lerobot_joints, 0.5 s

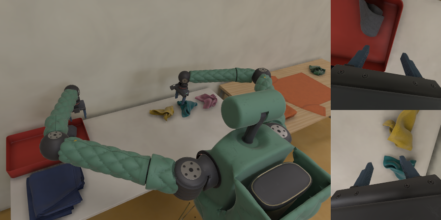R joints 96 45 -102 105 88 -79 -37, 788 -188 1003, 7 0 -100, 99 12 7, 66. L joints 96 54 -106 75 96 -79 19, 905 523 980, 0 0 -100, -3 -100 0, 79. Torso joints 708. Base. Camera -257 599 1990, 64 -41 -65, -48 -88 9
{"right_j1.pos": 96.3, "right_j2.pos": 44.6, "right_j3.pos": -102.4, "right_j4.pos": 104.8, "right_j5.pos": 88.2, "right_j6.pos": -78.7, "right_j7.pos": -36.6, "right_grip.pos": 60, "left_j1.pos": 95.6, "left_j2.pos": 53.7, "left_j3.pos": -105.8, "left_j4.pos": 74.9, "left_j5.pos": 96.1, "left_j6.pos": -79.5, "left_j7.pos": 18.6, "left_grip.pos": 71, "t1.pos": 707.6, "forward.pos": 0.0, "left.pos": 0.0, "turn_left.pos": 0.0}

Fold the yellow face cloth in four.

{"right_j1.pos": 95.9, "right_j2.pos": 44.9, "right_j3.pos": -104.1, "right_j4.pos": 110.7, "right_j5.pos": 77.1, "right_j6.pos": -74.8, "right_j7.pos": -19.5, "right_grip.pos": 57, "left_j1.pos": 96.7, "left_j2.pos": 48.0, "left_j3.pos": -107.0, "left_j4.pos": 80.9, "left_j5.pos": 96.2, "left_j6.pos": -78.5, "left_j7.pos": 25.7, "left_grip.pos": 60, "t1.pos": 706.5, "forward.pos": 0.1, "left.pos": 0.0, "turn_left.pos": 0.0}
